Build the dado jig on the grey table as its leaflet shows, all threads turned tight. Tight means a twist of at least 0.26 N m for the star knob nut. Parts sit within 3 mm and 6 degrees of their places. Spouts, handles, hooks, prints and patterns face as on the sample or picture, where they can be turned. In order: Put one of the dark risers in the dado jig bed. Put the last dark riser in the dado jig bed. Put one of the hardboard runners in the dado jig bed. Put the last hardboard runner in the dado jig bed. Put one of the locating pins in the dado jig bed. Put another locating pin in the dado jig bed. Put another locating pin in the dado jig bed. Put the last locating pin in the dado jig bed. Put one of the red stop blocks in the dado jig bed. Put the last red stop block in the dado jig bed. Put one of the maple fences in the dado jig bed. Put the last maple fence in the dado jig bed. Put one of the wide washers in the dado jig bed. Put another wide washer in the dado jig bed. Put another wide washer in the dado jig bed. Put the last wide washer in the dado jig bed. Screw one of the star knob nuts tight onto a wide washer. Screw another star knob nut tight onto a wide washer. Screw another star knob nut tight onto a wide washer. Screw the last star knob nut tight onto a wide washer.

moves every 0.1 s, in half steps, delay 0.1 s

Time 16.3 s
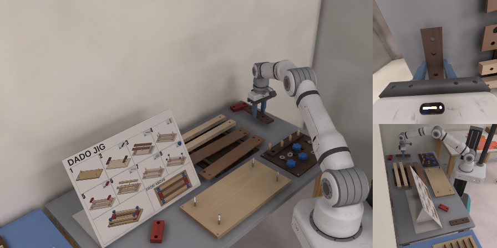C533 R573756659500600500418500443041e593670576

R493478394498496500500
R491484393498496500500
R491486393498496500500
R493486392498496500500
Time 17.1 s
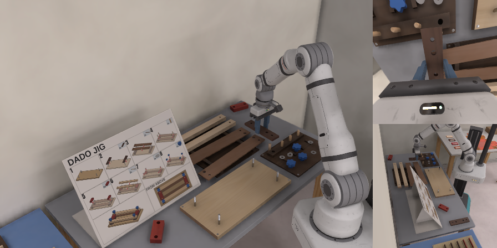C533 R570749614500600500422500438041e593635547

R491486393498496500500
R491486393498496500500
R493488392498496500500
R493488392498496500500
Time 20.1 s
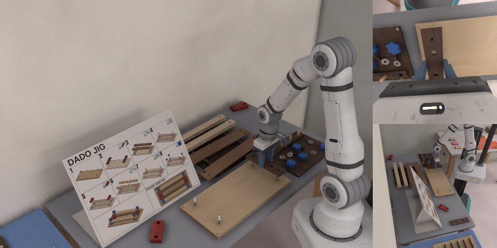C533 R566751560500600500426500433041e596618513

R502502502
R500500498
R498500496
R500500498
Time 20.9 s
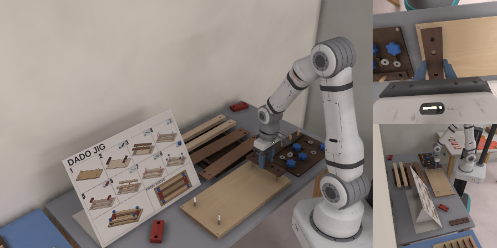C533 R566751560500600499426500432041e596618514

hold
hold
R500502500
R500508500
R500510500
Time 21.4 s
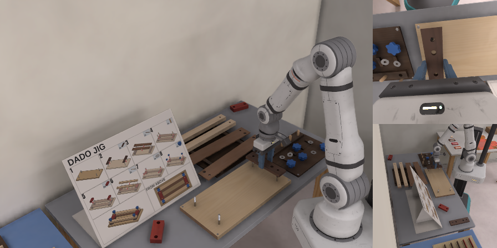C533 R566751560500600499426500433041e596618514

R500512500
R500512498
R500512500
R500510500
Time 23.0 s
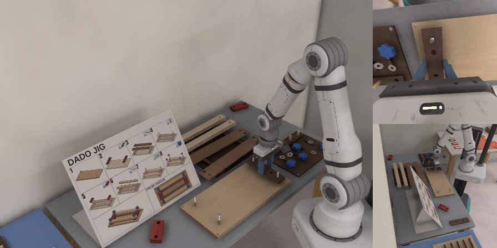C533 R566758560500600500426500432041e593620519

R498498500
R496502498
R500502500
R502502502
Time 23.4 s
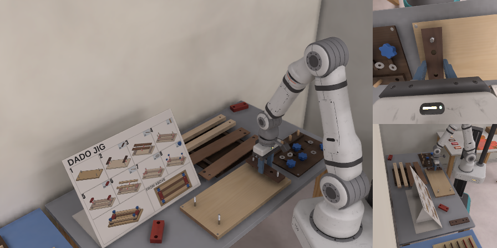C533 R566757560500600500426500433041e593620518

R500502500
R498500496
R500500496
R504500500
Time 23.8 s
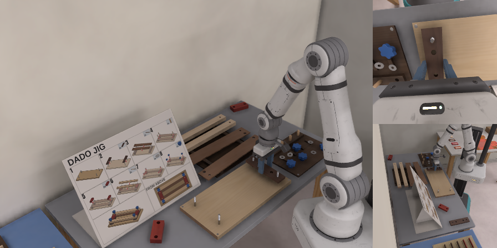C533 R566757560500600500426500433041e593620518

R502500500
hold
R498500498
hold
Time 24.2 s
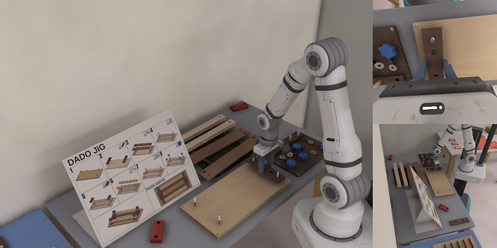C533 R566757560500600500426500432041e593620519

hold
hold
R500504500
R500508500
R500512500
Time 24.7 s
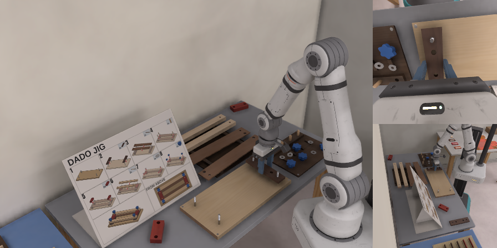C533 R566757560500600500426500432041e593620519

R500500500
hold
hold
hold
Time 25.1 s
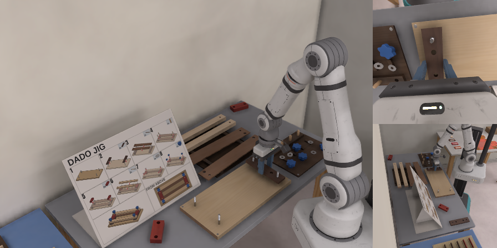C533 R566758560500600500426500432041e593621519

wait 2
R502500498
R504502498
R502502502
R500502502
R502502500
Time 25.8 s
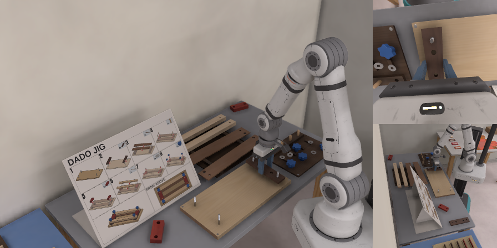C533 R566758560500600500426500432041e593621519

R502502498
R500502500
R498502502
hold
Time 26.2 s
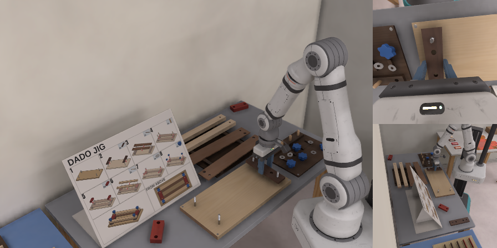C533 R566758560500600500426500432041e593621519

R500502500
hold
hold
R502506500
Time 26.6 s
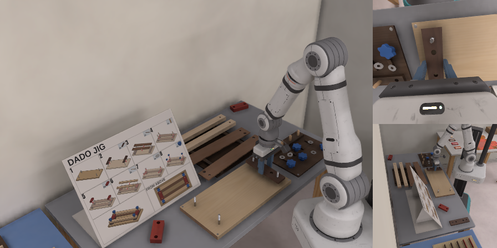C533 R566758560500600500426500432041e593621519

R502510500
R500500500
hold
hold
hold
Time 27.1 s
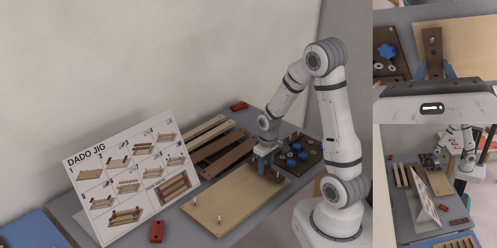C533 R566758560500600500426500432041e593621519

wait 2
R500502496
hold
R504504498
R506504500
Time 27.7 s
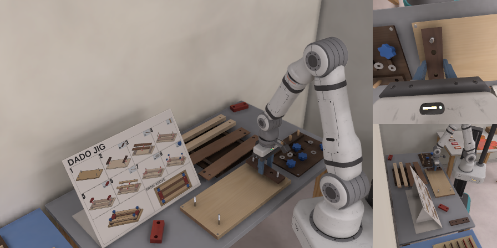C533 R566758560500600500426500432041e593620519

R502504498
R500504496
R502504500
R504504502
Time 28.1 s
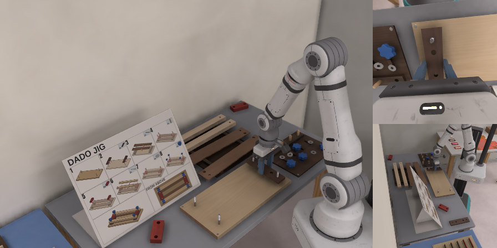C533 R566758560500600500426500432041e592621519

R500504500
R498504498
R500504502
R502504504
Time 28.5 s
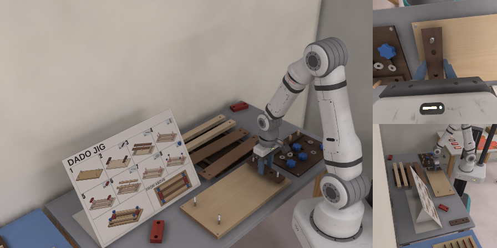C533 R566758560500600500426500432041e592621519

R500504502
R496504500
R498504502
R502504506
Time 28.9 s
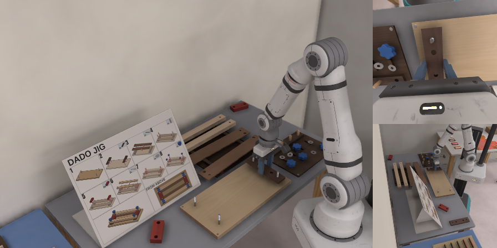C533 R566758560500600500426500432041e592621519

R502504504
R500504500
hold
hold
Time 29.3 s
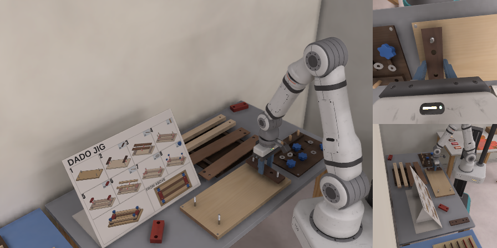C533 R566758560500600500426500432041e593621519

R500506500
R500510500
R500516500
R500500500
hold
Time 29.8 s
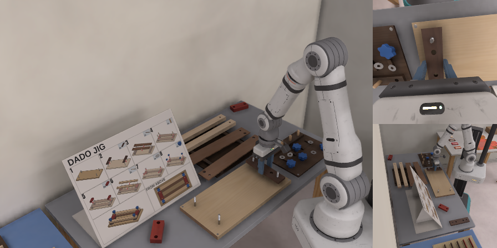C533 R566758560500600500426500432041e592621519

hold
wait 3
R502502498
hold
R502504496
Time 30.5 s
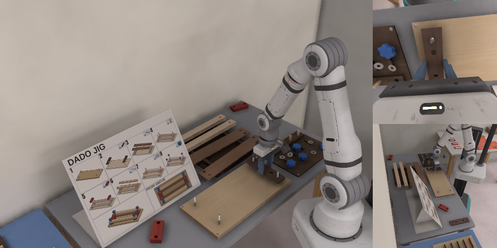C533 R566758560500600500426500432041e593621519

R500504496
hold
R498504498
hold
R496504500
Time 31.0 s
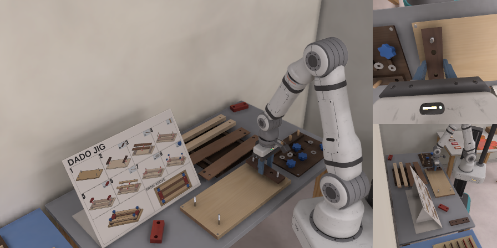C533 R566758560500600500426500433041e592621519

R498504502
R498504504
R500504504
hold
R502504504
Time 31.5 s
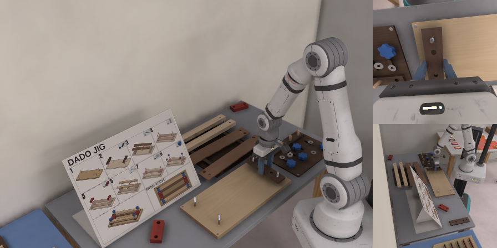C533 R566758560500600500426500432041e592621519

R504504504
R504504502
R504504500
R504504498
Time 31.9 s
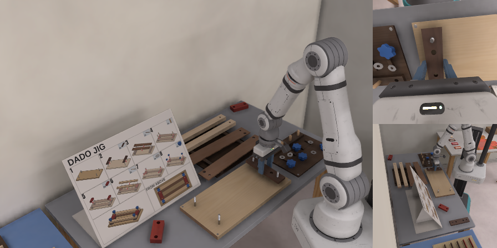C533 R566758560500600500426499432041e593621519

hold
R502504498
R500504500
hold
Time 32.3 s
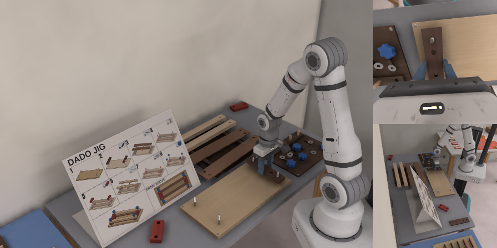C533 R566758560500600500426500432041e593621519

hold
R500506500
R500510500
R500516500
R500500500
hold
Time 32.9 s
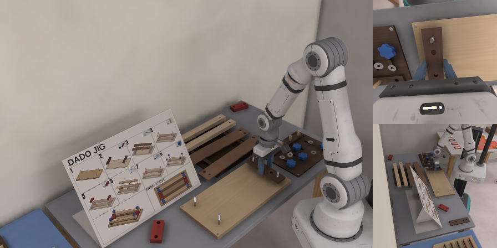C533 R566758560500600500426500432041e592621519

hold
hold
hold
hold
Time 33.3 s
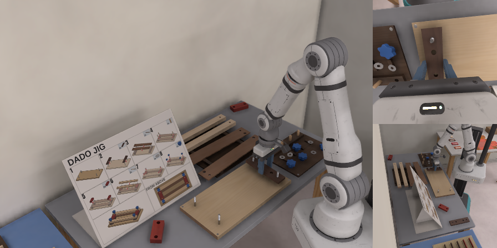C533 R566758560500600500426500432041e593621519

R496502500
R492504500
hold
hold
R498504504
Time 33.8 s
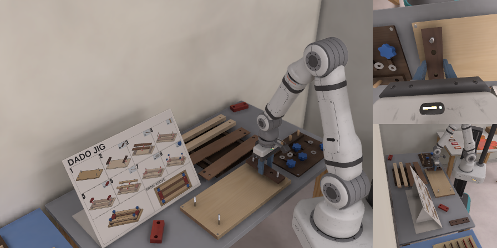C533 R566758560501600501426501433041e592621519

R502504508
hold
hold
R498504504
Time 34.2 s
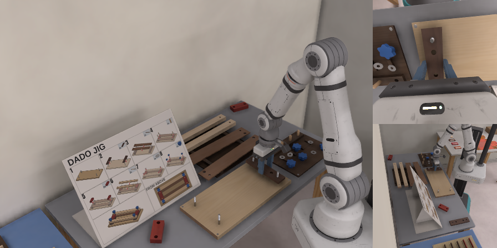C533 R566758560499600500426499432041e593621519

R494504500
R494504498
hold
R500504502
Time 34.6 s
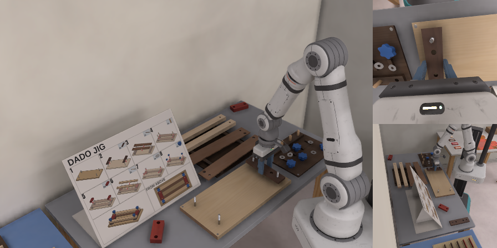C533 R566758560500600500426501433041e592621519

R504504504
hold
hold
R500504500
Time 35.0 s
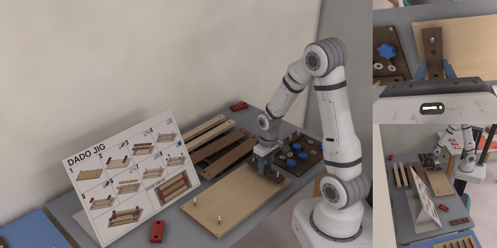C533 R566758560500600500426499432041e593621519

R496504498
R496504496
hold
R502504500
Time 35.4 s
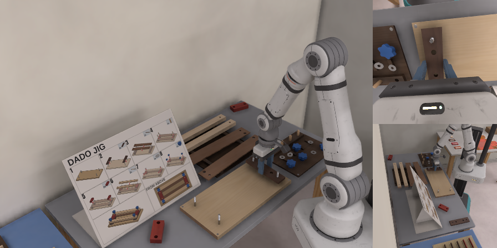C533 R566758560500600500426501433041e592621519

R506504502
hold
hold
R502504498
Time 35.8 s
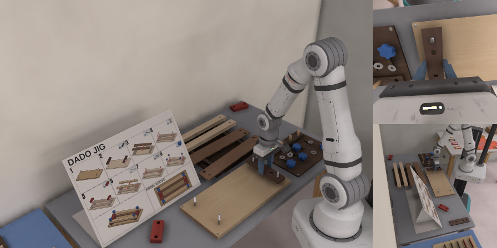C533 R566758560500600500426499432041e593621519

R498504494
hold
hold
R504504496
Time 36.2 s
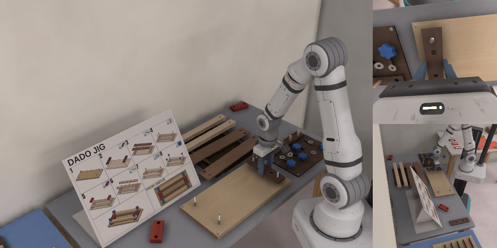C533 R566758560500600500426501433041e592621519

R508504500
hold
hold
R504504496
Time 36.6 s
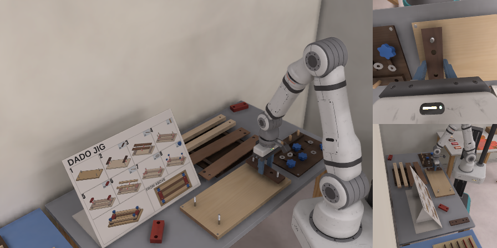C533 R566758560500600500426499432041e593621519

R500504492
hold
hold
R500504494
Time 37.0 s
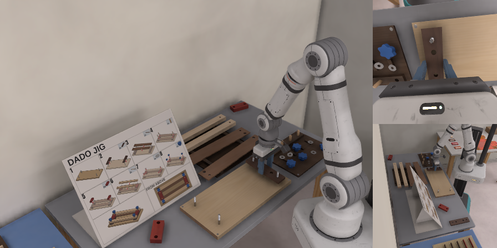C533 R566758560500600500426501433041e592620519

R502504498
R502504500
hold
hold
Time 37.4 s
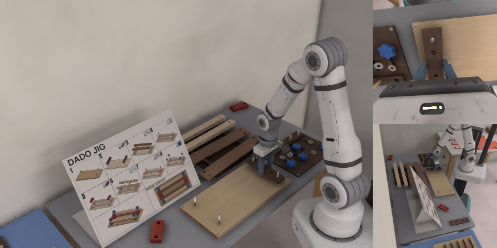C533 R566758560500600500426500432041e593621519

R502506500
R500510500
R500516500
R500500500
hold
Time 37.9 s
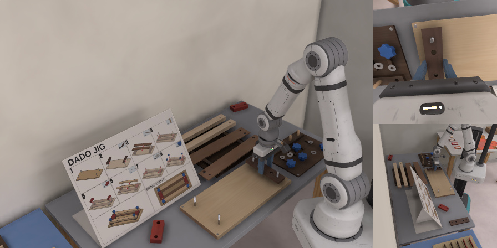C533 R566758560500600500426500432041e592621519

hold
hold
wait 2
R502498500496500498500
R502494500492500494500
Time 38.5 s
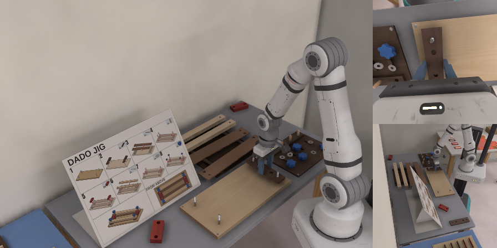C533 R566758560500600500426500432041e593621519

R500492498490500492500
R498494498492500492500
hold
hold
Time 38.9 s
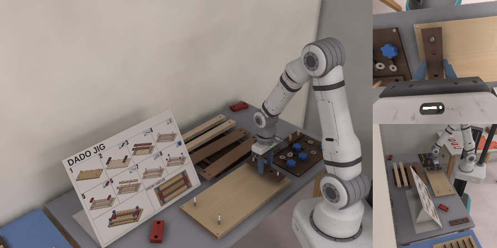C533 R566756560506600494426500432041e591621520

R500500500
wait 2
R498502500
R496504500
R498504502
R502502502498500500500
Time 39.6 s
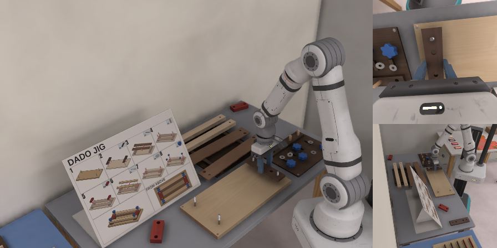C533 R566757560505600495426500433041e591621520

R500502500
R498502496
R500500498
R504500500
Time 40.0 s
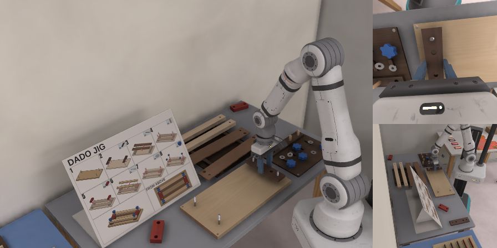C533 R566757560506600494426500433041e591622521

R502500500
R498500500
hold
hold
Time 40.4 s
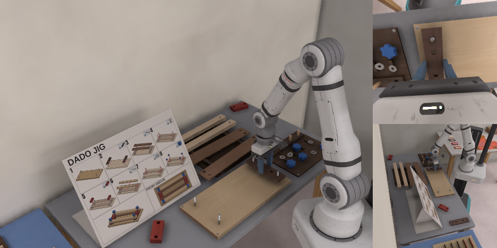C533 R566757560506600494426500433041e591622521

hold
R500502500
R500506500
R500510500
R500510500
R500512500
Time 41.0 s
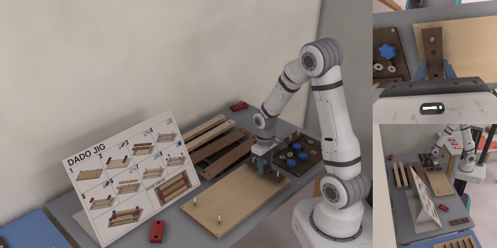C533 R566758560506600494426500433041e590622522

R500512500
R500512500
R500510500
R500508500
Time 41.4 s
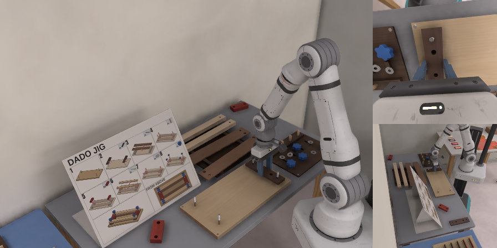C533 R566761560506600494426500433041e589623524

hold
R500502500
hold
hold
R500500500
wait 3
R500500500500500500513
hold
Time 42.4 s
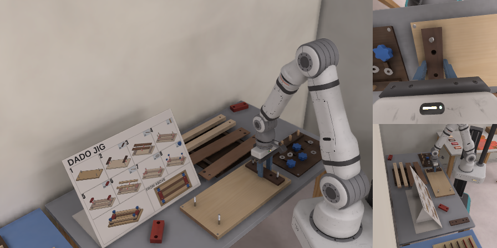C533 R566762560506600494426500433041e589624525

hold
hold
hold
hold
R500494500
